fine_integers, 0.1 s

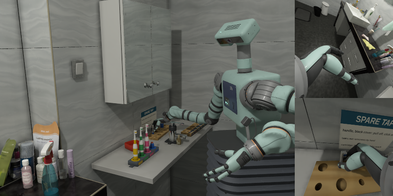R 425 -612 800, 49 35 -80, 58 -82 0, 0, tips 13 31 104, 14 48 105, 5 37 59. L 295 456 1034, 64 -68 -37, -52 -73 45, 81, tips 13 10 103, 18 -89 104, 3 -89 105. Base. Camera 510 1225 1401, -3 -98 -19, -100 3 -3
42476,-61154,80014,-26744,-8488,-8994,0,1294,3130,10387,1400,4833,10463,542,3696,5928,29461,45578,103405,21197,-3333,11513,8060,1271,1026,10333,1783,-8897,10428,343,-8946,10526,0,0,0

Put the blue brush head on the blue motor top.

42479,-61150,80024,-26740,-8486,-8999,0,1386,4193,10023,1524,3917,10112,541,3695,5694,29470,45577,103401,21188,-3325,11510,8060,1268,1025,10334,1784,-8896,10429,343,-8945,10527,-3,14,2
